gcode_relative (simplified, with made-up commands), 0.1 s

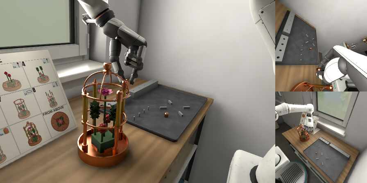R 563 -58 207, -22 17 -96, -59 -81 -1, 3, tips 21 49 177, 23 82 178, 9 64 89, -14 61 80, -32 60 72. Base. Camera 228 486 412, 44 -82 -36, -86 -50 11

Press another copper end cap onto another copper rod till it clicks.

G91 G1 X8.4 Y17.8 Z12.2 A0.4 B-0.5 C3.4 S0.0
